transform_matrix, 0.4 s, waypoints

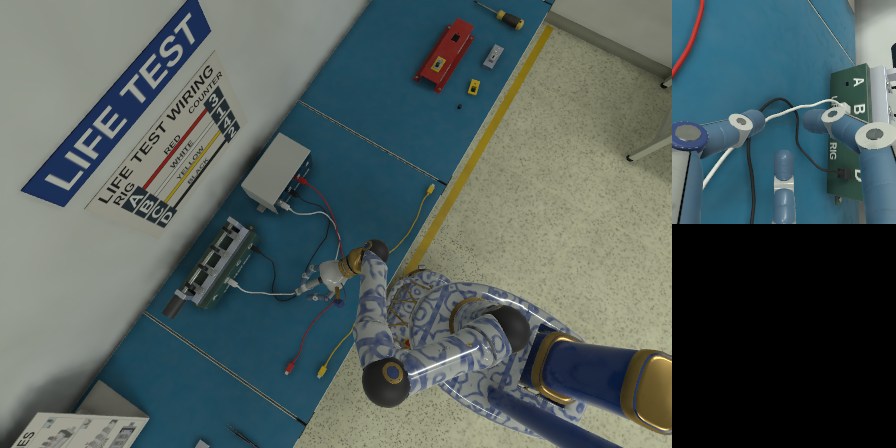R 545 138 73, 52 67 -53, 84 -31 44, 35, tips 0 -26 146, 22 13 146, -22 13 147. Base. Camera 439 149 1139, 11 -21 -97, -89 -46 0
matrix: -0.123 0.843 0.523 0.545 0.676 -0.315 0.666 0.138 0.726 0.435 -0.532 0.073; gripper: 0.035; thumb: 0.000 -0.026 0.146; index: 0.022 0.013 0.146; middle: -0.022 0.013 0.147
base: 0.000 0.000 0.000

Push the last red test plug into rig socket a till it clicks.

matrix: -0.434 0.895 0.107 0.480 0.519 0.151 0.842 0.289 0.737 0.421 -0.529 0.058; gripper: 0.036; index: 0.022 0.012 0.146; middle: -0.023 0.012 0.146
